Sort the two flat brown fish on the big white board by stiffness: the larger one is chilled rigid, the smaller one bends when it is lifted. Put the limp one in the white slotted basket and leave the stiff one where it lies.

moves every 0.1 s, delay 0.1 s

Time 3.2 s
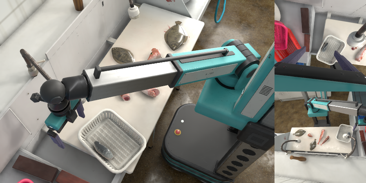C557 R441733356500600500544500590128e462671367

hold
R504502505
R510505511
R518509517
R525512523
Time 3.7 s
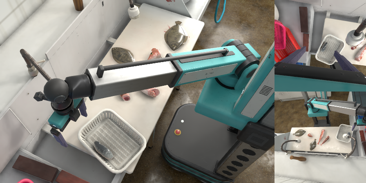C557 R443735359500600500544500590128e464672368

R529515529
R532518534
R532519538
R530520540500501499500
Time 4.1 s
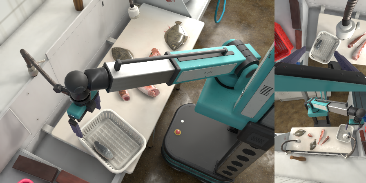C557 R456742372500600500544501590128e476678380

R527520542500502499500
R525520543501502500500
R522520545501502500500
R519519546501503499500
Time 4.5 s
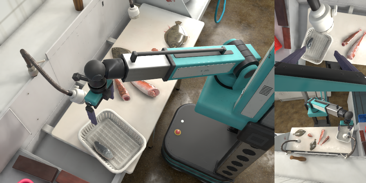C557 R468750390499600500546501589128e489687396

R516519547500503499500
R514519548500503500500
R511518550501503500500
R508518551501503500500
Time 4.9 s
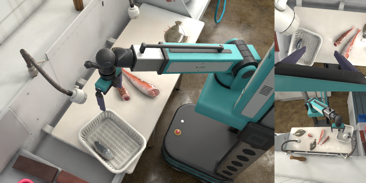C557 R474759410500600499550501587128e497694414

R506517551501503500500
R505516551501504500500
R503515551501504500500
R502514552501504500500
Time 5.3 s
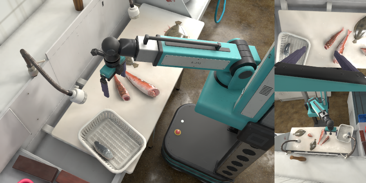C557 R477766432500600499554501584128e501701432

R502513552501504500500
R502513552501504499500
R502512552500504500500
R501511553500503500500
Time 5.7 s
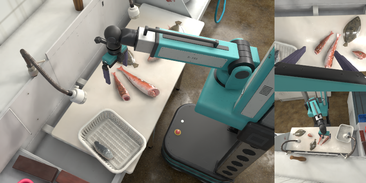C557 R477772455500600500559500581128e502706450

R501511553501503500500
R501511553501504500500
R501512552501504500500
R500513552501503500500
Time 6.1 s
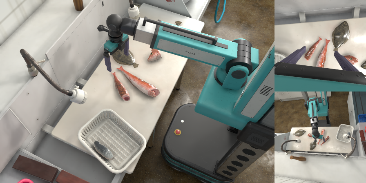C557 R478777477500600499563501578128e502710469

R500516551501503500500
R500519550501503500500
R500525548501503500500
R500529544501503500500
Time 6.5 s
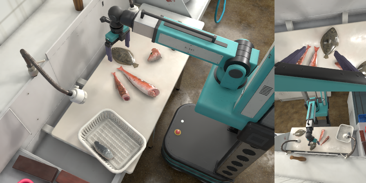C557 R478784499500600499566501575128e501716488

R500531536
R500530527501501500500
R501527517501501500500
R500521508
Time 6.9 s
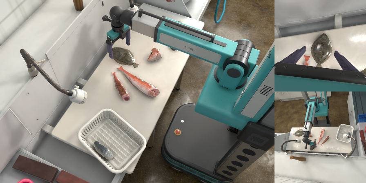C557 R478797513500600499568500573128e500726501

R500513503
hold
R500501500500501500500
hold
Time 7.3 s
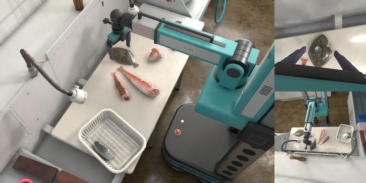C557 R478802514500600500569500573128e500732503

hold
R501501500
R502503499
R502504499
R502504498
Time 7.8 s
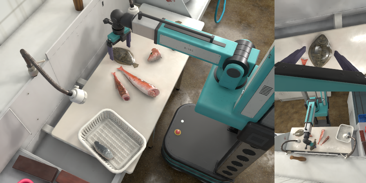C557 R478803514500600500569500572128e500732503

R503504498500499501500
R503505498
R503505499500500500500
R502505499
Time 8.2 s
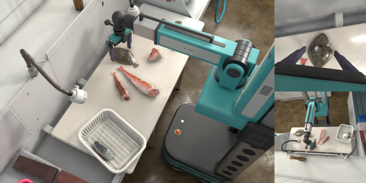C557 R480805513499600500569501573128e502734502

R501506500
R501506500
R500505500
R500505500
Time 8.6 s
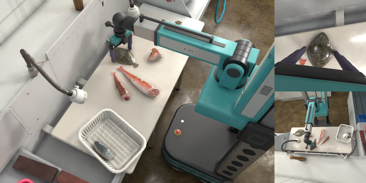C557 R480807513500600500569500573128e503736502

R500506500
R500500500
hold
hold
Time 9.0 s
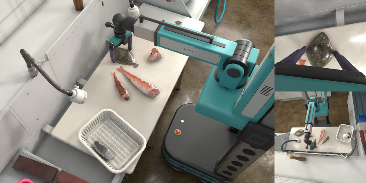C557 R480808513500600500569500573128e502737502

hold
hold
hold
R499499500500500500460
R499499500500500500460
